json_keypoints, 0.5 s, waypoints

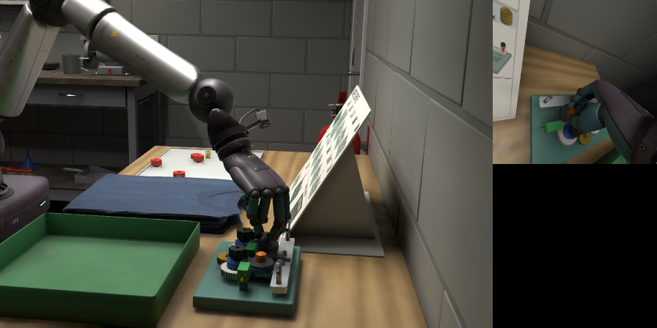R 664 -170 72, 0 0 -100, 80 -60 0, 8, tips 16 35 124, 24 59 125, 6 56 125, -10 43 55, -22 42 51. Base. Camera 733 -1094 412, -11 97 -24, 99 11 2
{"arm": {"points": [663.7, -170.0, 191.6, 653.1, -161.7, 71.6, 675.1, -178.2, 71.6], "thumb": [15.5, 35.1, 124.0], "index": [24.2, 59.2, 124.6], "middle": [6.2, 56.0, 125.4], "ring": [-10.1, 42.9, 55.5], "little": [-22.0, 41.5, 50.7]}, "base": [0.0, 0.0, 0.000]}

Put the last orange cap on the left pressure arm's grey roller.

{"arm": {"points": [665.8, -169.3, 208.9, 650.9, -157.8, 88.8, 681.5, -180.8, 88.9], "thumb": [15.5, 31.1, 124.3], "index": [24.5, 64.8, 124.9], "middle": [6.6, 63.6, 125.7], "ring": [-10.2, 42.5, 56.3], "little": [-21.5, 41.5, 50.6]}, "base": [0.0, 0.1, 0.000]}
